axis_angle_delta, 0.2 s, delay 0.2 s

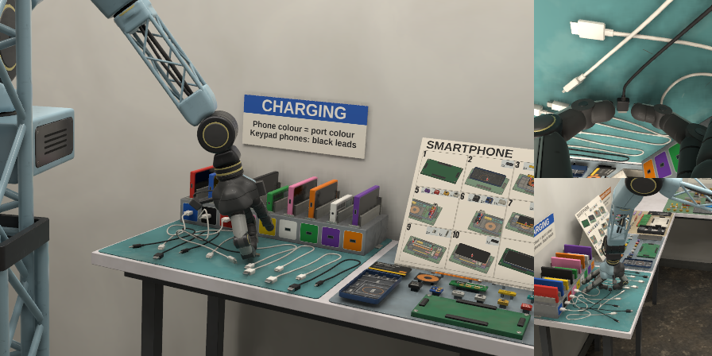R 625 -351 10, 6 -30 -95, 100 2 6, 19, tips 0 -22 158, 30 125 157, 0 20 159, -30 125 156. Camera -938 -542 495, 97 10 -20, 12 -99 5

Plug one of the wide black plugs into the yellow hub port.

position: 0.1 0.4 -0.3; rotation: 0.63 -0.77 -0.01 0.7; thumb: 0.0 0.0 0.0; index: 0.0 0.0 0.0; middle: 0.0 0.0 0.0; ring: 0.0 0.0 0.0
